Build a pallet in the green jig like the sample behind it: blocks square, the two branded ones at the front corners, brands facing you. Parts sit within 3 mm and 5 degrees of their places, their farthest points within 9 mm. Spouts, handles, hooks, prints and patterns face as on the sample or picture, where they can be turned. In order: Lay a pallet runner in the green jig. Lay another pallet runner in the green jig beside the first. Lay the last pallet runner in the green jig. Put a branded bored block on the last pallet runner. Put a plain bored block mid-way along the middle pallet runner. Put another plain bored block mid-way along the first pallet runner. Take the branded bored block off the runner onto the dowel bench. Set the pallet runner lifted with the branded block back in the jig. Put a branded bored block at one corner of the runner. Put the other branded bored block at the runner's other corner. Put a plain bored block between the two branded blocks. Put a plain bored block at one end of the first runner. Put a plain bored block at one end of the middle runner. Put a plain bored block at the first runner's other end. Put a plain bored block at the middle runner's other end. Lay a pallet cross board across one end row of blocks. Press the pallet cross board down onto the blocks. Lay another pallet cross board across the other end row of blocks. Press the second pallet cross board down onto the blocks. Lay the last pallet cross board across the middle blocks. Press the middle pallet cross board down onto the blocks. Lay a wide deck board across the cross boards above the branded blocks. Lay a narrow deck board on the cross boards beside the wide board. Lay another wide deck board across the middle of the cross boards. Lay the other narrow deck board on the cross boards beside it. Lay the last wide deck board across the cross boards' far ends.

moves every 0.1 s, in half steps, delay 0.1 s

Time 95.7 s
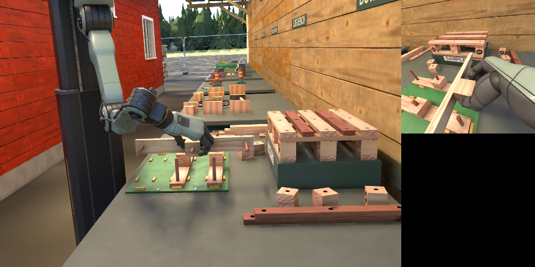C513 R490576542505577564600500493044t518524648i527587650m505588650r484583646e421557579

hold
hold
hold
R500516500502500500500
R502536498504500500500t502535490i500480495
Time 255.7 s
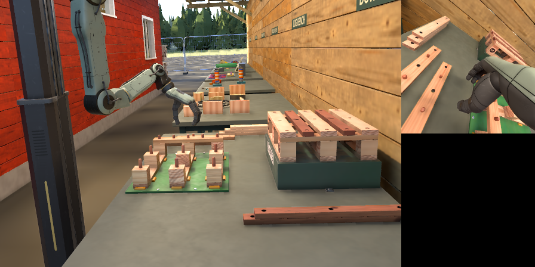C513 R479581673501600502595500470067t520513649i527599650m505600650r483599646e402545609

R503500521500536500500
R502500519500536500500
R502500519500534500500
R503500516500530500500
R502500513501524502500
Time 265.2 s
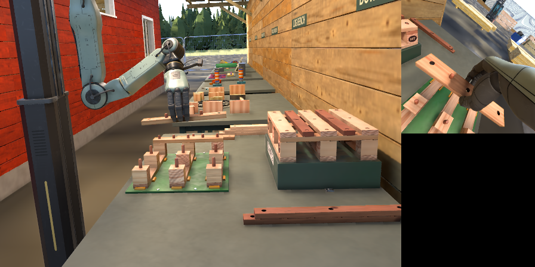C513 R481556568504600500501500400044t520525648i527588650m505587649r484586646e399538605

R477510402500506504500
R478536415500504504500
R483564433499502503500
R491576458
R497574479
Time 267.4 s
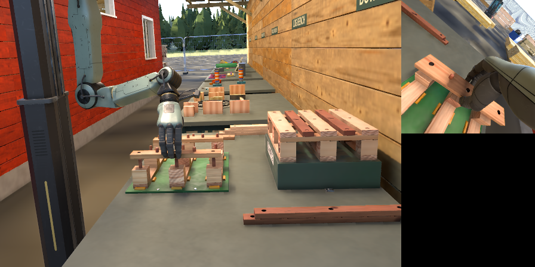C513 R475582547500600500499500400044t519524649i527587650m505587649r484586645e392538608

R500512500
R500518500
R500522500
R500522500
R500518500
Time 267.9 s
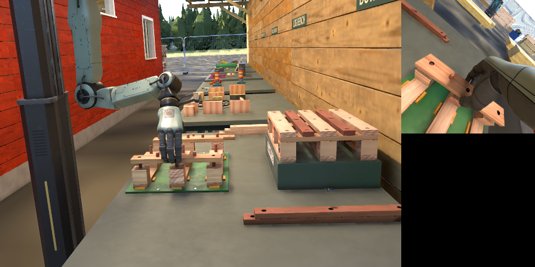C513 R476587547501600501499501400044t520524649i527587650m506587650r484586645e391538608

R500512500
R500506500
hold
hold
Rt500518496i500489498m500495499r500498500
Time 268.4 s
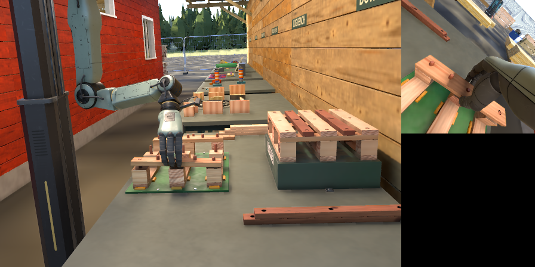C513 R476589547500600500499500400046t520523649i527588650m505587650r484586645e391538608

R500502500t500501500i500500501m500499500r500499500
R500500500t500499500i500501500m500501500r500501500
hold
R499494503t500500499i500501500m500501500r500501500
R498488501i500501500m500501500r500502500
R496478497t500496500i500504500m500505500r500506500
R494474492t500493501i500507500m500507500r500508500
R481482480498500501500t500495501i500505500m500505500
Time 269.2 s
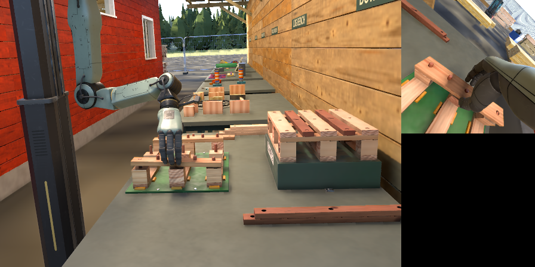C513 R475585546501600500499500400053t520520648i527592650m505592650r484591645e391538608

R472490469t500499500i500501500
R469498468
R473502471501500502500
R481508480
R490512489
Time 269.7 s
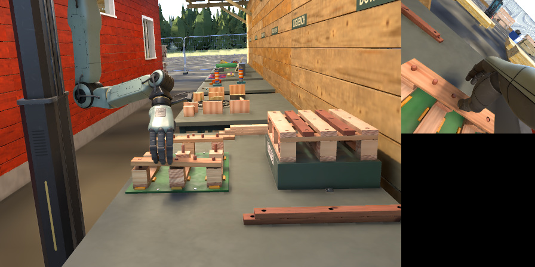C513 R468584539500600501500501400059t520517649i527595650m505595650r484595645e389538610

R498516496
R502522499
R503530501
R503540501t501502501
R503546501t502503501
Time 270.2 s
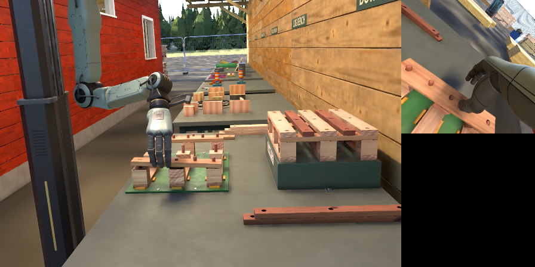C513 R468586538501600502500502400060t518516648i527595650m505595650r484595645e390538610

R503546501t503503501
R502542504t505504501
R499544503t507505501
Rt509505502
Rt510505502
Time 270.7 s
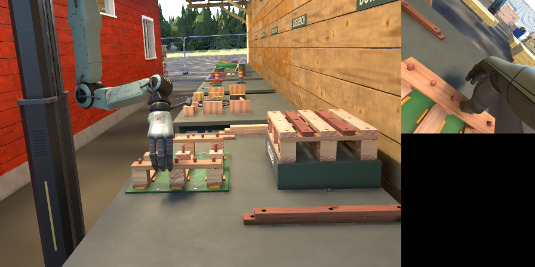C513 R469588538501600505501505400061t514515648i527595650m505595650r484595645e392538609

Rt511506502
R498544505t512507501
Rt513507501
Rt513507501
R499542503t514507501
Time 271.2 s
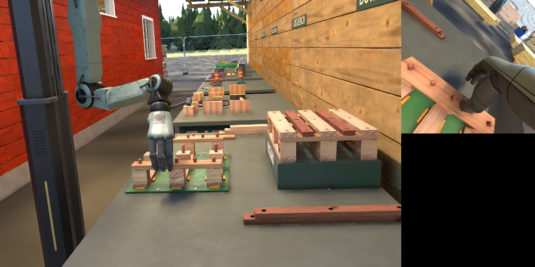C513 R469588538501600506501506400060t515516648i527595650m505595650r484595645e392538609

R501530502t515507501
R501516502t515508501
R504494503t515508501
R508472507489500501500t513507500
R514448524491490500500t498500500
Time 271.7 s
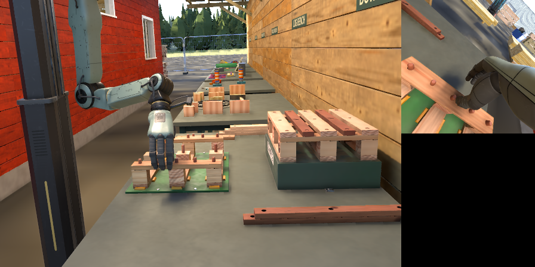C513 R469585538499600502501502400053t529523650i527595650m505595650r484595645e391538610

R523438547496480500500t496497500i500499500m500499500
R532458565497472499500t491492500i500503500m500503500r500503500
R542482577500466500500t493491499i500504500m500504500r500505500
R545498583500464500500
R545506583502462499500m500502500
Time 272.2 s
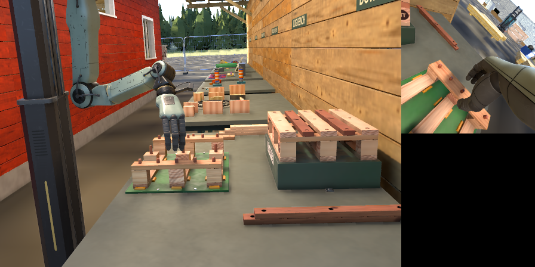C513 R479576556499600499528499404065t521514649i527598650m505598650r483599645e386537609

R545506583502462499500t499499500
R543506584502462499500
R543508584503462501500
R546508585503462501500
R546506585504462498500
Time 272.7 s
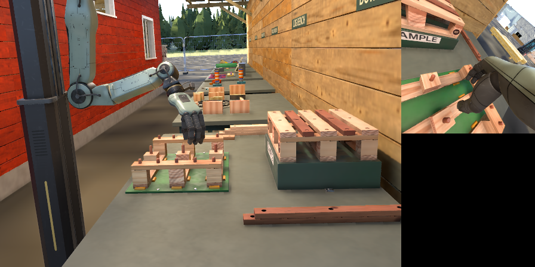C513 R491578579499600498560499420067t520513649i527599650m505599650r483600645e385537605

R546506585504462498500
R545506583502462499500
R543506584503462501500
R546506585503462501500
R546506585502462499500
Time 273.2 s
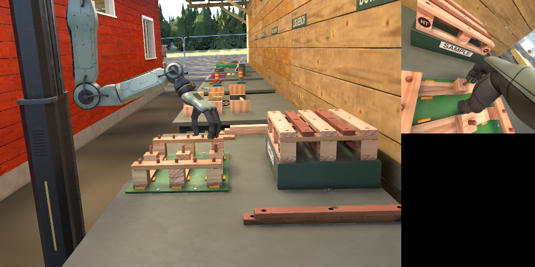C513 R503579602499600498584500446067t520513649i527599650m505599650r483600645e392538604

R546506585504462498500
R543506584504462500500
R543504584502462499500
R540506583502462499500
R532506580502462499500
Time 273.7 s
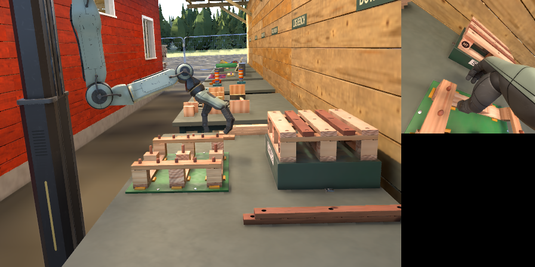C513 R514581625499600499598500480067t520513649i527599650m505599650r483600645e402538605

R524504577502462499500
R514504575503462501500
R505506573503462501500
R497506571502462499500
R491504569502462499500
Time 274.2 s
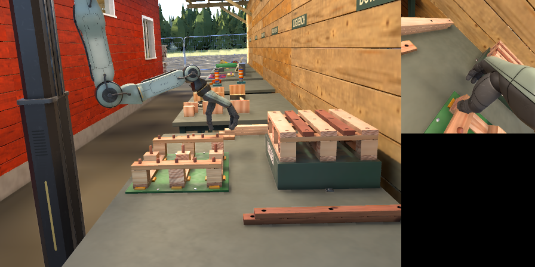C513 R517583646500600498599500516067t520513649i527599650m505599650r483600645e409538608

R486504567502462499500
R484506568503462501500
R482506569503462501500
R484504568503462501500
R483504566503462501500
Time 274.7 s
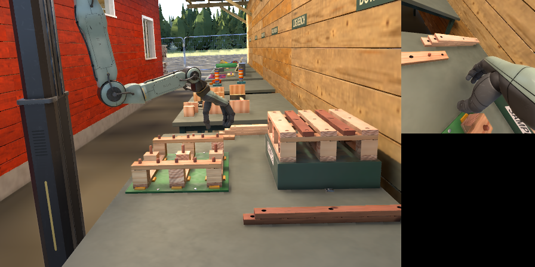C513 R513584665500600499586501550067t520513649i527599650m505599650r483600645e412537610

R483506566502462499500
R484506568502462499500
R483506566503462501500
R483504566503462501500
R483504566501464502500
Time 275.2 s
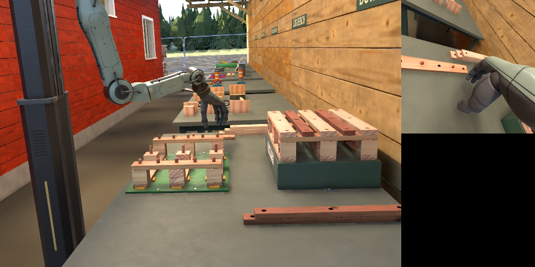C513 R508586684500600499562500578067t520513649i527599650m505599650r483600645e418536615

R484504568500464500500
R483504566502464499500
R481506567503462501500
R483506566501462502500
R483512566501464502500
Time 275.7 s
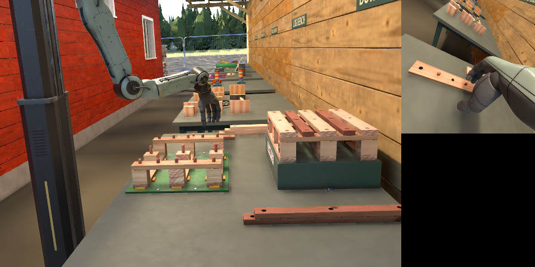C513 R503588703500600499531501595067t520513649i527599650m505599650r483600645e427533624

R485522565502464499500
R488538553502470499500
R490548538501480502500
R494546521501490502500
R498536505502496499500
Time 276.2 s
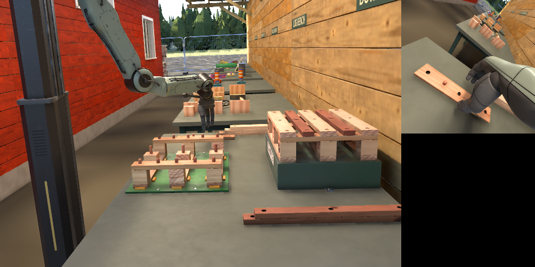C513 R500598716500600499507501600067t520513649i527599650m505599650r483600645e436527633

R500524500
R499512498
R500506500
hold
R500500500
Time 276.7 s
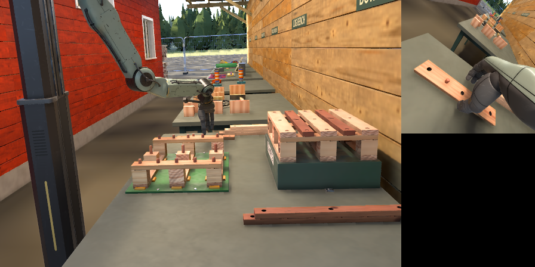C513 R500602716500600500507500600067t520513649i527599650m505599650r483600645e436527633

hold
hold
R499510498
R501520497500498500500
R501526497
R500528500t500502500i500499500m500498500r500498500
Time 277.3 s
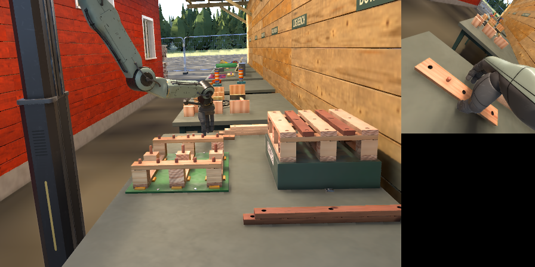C513 R500606715500600500506500600067t520513649i527599650m505599650r483600645e437527634

R500522500t500505500i500495500m500495500r500495500
R500514500t500509500i500492500m500491500r500492500
R500508500t500511500i500490500m500490500r500490500
R500504500t500511500i500489500m500489500r500489500
Rt500505500i500489500m500489500r500489500
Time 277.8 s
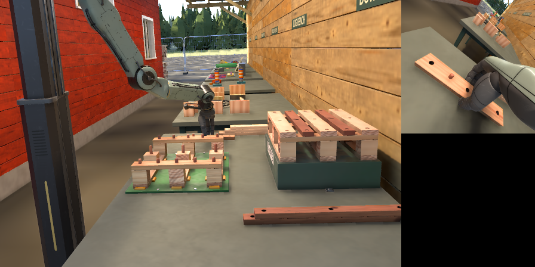C513 R500609715501600500506500600047t520523649i527589651m505588650r484588646e438526635

Rt500505499i500496499m500499499r500495500
Rt501520496i500491497m500498498r500497499
R499502498t503535491i499485496m500495497r501497499
Rt503536489i499481495m500492497r501495499
Rt502537489i500478495m500489497r501495499
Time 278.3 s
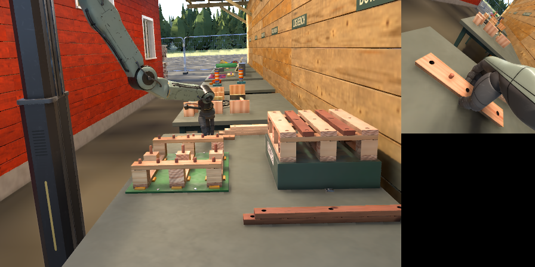C513 R500610715501600500506500600044t521524649i527588650m505587650r484585645e438526635

R501494493
R505482478r500495499
R509468460
R513456445
R515450435499498503500
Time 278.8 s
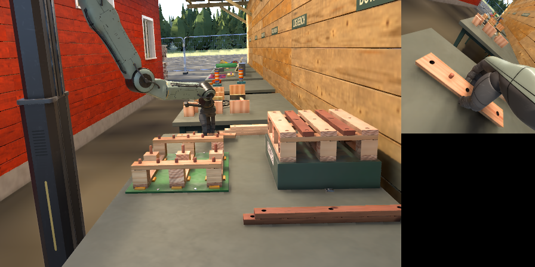C513 R501603707501600500506500600044t521524649i528587650m505586650r484584645e435529629

R517446430
R516446428500498500500
R515446426
R515448430498498501500
R514456438
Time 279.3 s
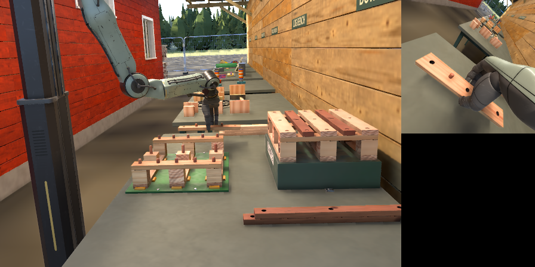C513 R506588687501600501504499600044t521524649i528587650m505586650r484584645e431532620

R511468450498498501500
R509482464
R506492477
R505496487
R503498492
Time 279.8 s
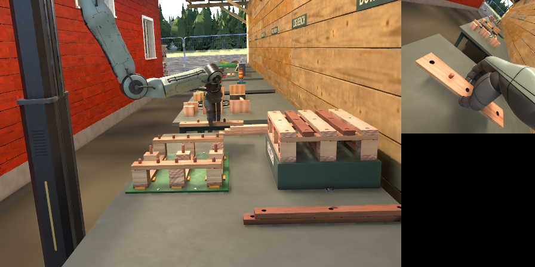C513 R508584678500600500503500600044t521524649i528587650m505586650r484584645e432532617

hold
hold
hold
B497500500
R500498500t500536489i499478494 B487500500
B474500500
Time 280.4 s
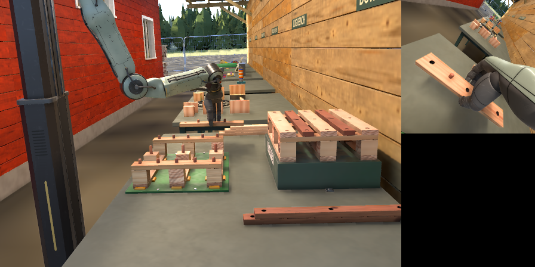C513 R507584677500600500503500600044t521524649i528587650m505586650r484584645e429532617

B462500499
B454500498
B450500498
B451500499
B457500499
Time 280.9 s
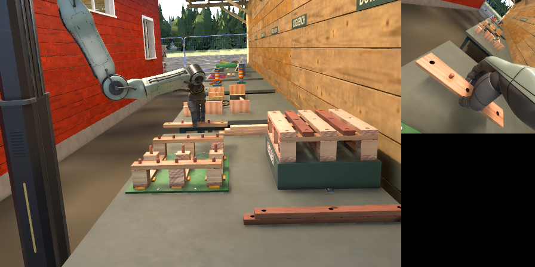C513 R483583675500600500503500600044t520524649i527587650m505586650r483584646e405532614

B465500499
B477500500
B490500500
hold
hold
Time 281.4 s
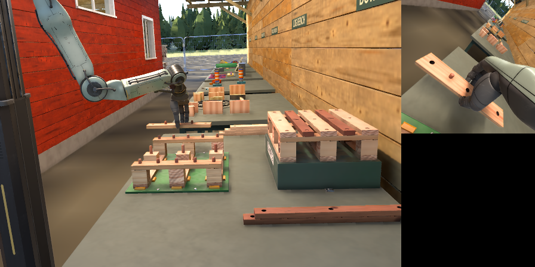C513 R469583673501600500504500600044t520524649i527587650m505586650r483584646e394532612

hold
hold
hold
hold
hold
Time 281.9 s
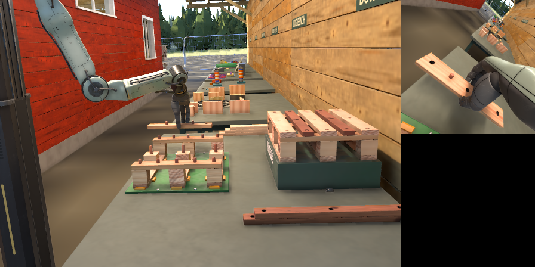C513 R470583673500600500503500600044t520524649i527587650m505586650r483584646e394532613

hold
hold
R498476496
R499452489
R504444467
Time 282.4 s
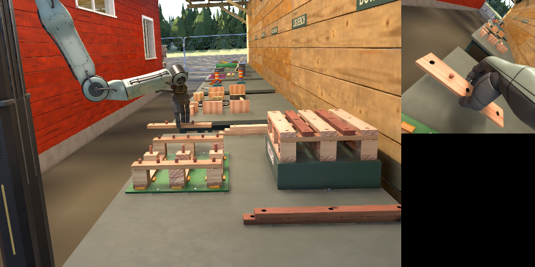C513 R470580673500600500503500600044t520524649i527587650m505586650r483584646e394532612

R506450439
R509468413
R508488398
R509500391498498501500
R509508391
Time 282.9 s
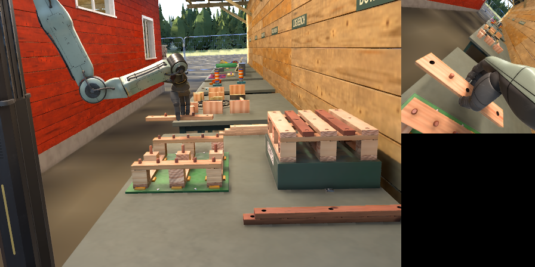C513 R472571652501600501503499600044t520524649i527587650m505586650r483584646e394533605

R510512393498498501500
R510514393
R511514390
R510512388
R511512390498498501500
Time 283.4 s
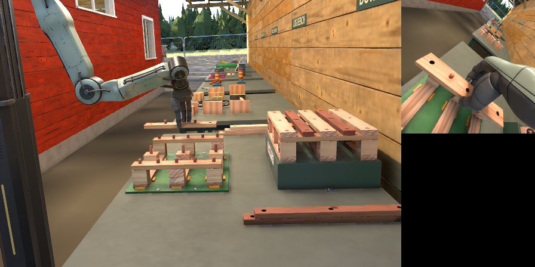C513 R475574622501600501502499600044t520524649i527587650m505586650r483584646e395533597

R510512393
R508514407
R508514420t500536489m501490497
R504514440
R504512458
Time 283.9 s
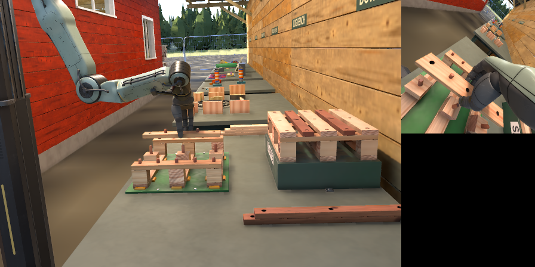C513 R477578596500600501501499600044t520524649i527587650m505586650r483585646e400530589

R503510474
R501506488
R500504496
R501502497
hold
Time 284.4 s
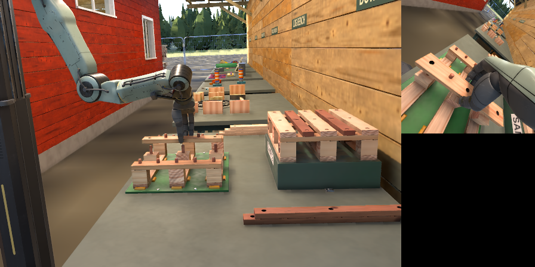C513 R477580591500600500501500600044t520524649i527587650m505586650r483585646e401530587

R500498500
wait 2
R500502500500498500500
R500506500502498499500
R500506500
R500506500501498497500
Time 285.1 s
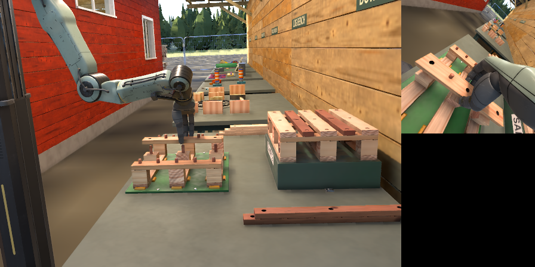C513 R478581591500600501500499600044t519524649i527587650m505586650r483585646e401529587

R500508500
R498510501502500499500
R500510500
R500512500
R500516500
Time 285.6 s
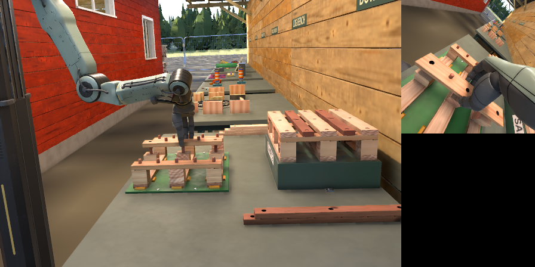C513 R478584591502600502500498600044t519524649i527587650m505586650r483585646e401530587

R498520501
R498520501
R500518500
R500512500
R500508500
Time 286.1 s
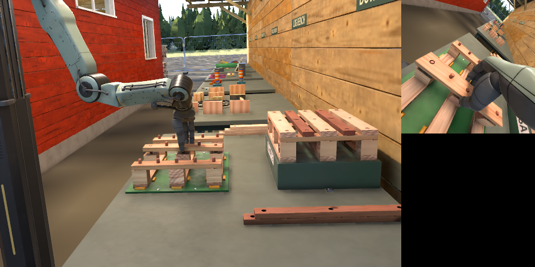C513 R478588591501600502500498600044t520524649i527587650m505586650r483585646e401530587

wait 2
Rt500527493i500484496m501492498r500495499
R500500500t500509498i500494499m500497499r500498500
Rt500499500i500501500m500501500r500501500
hold
R500494500i500501500m500501500r500501500
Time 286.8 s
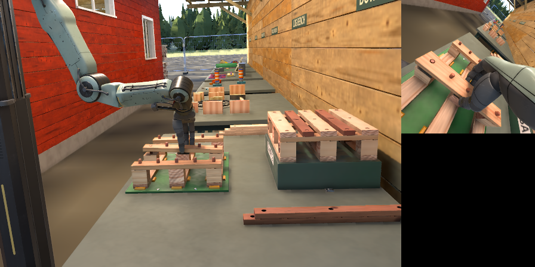C513 R478589591501600502500498600048t520521649i527589650m505588650r483586646e401530587

R498486501t500501500i500501500m500501500r500501500
R497478504t500498500i500503500m500503500r500503500
R495474509498500501500t500494500i500506500m500506500r500509500
R485480523t500495500m500506500r500509500
R475490535t500498500i500503500
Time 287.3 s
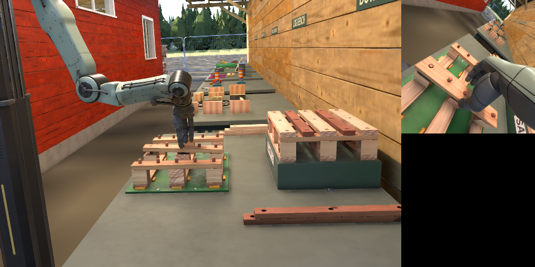C513 R476584593501600501500499600058t519517649i527594650m505593650r483594646e399531589

R474498537499500503500
R478502533
R485508520r501500500
R492514511
R497518504
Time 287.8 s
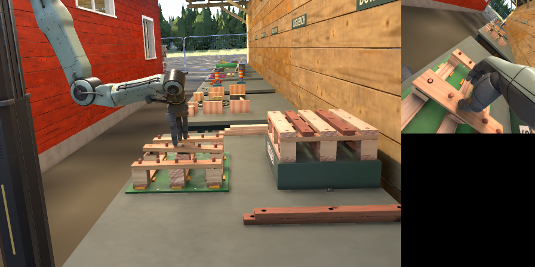C513 R471585601500600500500500600059t519517649i527595650m505595650r484596646e393533592

R498522501t500501500
R498532501
R498544501
R500548500
R500544500t500502501
